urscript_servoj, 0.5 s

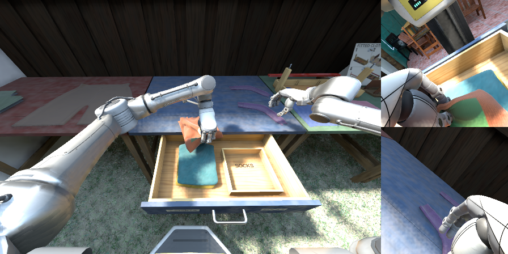R joints 37 90 -43 119 54 -42 48, 641 -422 918, 20 4 -98, 96 17 21, 44, tips 14 21 134, 24 80 135, 6 81 135, -11 81 131. L joints 74 20 -58 87 111 -100 -84, 522 -64 834, 1 0 -100, 97 22 1, 0, tips 19 -50 131, 27 -61 136, 7 -60 134, -11 -54 132. Torso joints 601. Base. Head 0 45. Camera 137 -3 1302, 70 0 -71, 0 -100 0
servoj([0.6466, 1.5657, -0.7509, 2.0853, 0.9486, -0.7316, 0.8322]) # right
rq_move(148) # right
set_thumb([0.014, 0.021, 0.134]) # right
set_index([0.024, 0.080, 0.135]) # right
set_middle([0.006, 0.081, 0.135]) # right
set_ring([-0.011, 0.081, 0.131]) # right
servoj([1.2975, 0.3416, -1.0103, 1.5132, 1.9444, -1.7480, -1.4600]) # left
rq_move(255) # left
set_thumb([0.019, -0.050, 0.131]) # left
set_index([0.027, -0.061, 0.136]) # left
set_middle([0.007, -0.060, 0.134]) # left
set_ring([-0.011, -0.054, 0.132]) # left
set_torso([0.601])
set_base([0.000, 0.000, 0.0000])
set_head([0.0018, 0.7856])

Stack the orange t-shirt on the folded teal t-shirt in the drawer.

servoj([0.6454, 1.5649, -0.7513, 2.0845, 0.9468, -0.7306, 0.8326]) # right
servoj([1.3643, 0.4072, -1.1253, 1.5478, 2.0510, -1.7799, -1.6652]) # left
set_thumb([0.023, -0.080, 0.113]) # left
set_index([0.021, -0.037, 0.124]) # left
set_middle([0.006, -0.049, 0.129]) # left
set_head([-0.0011, 0.7843])
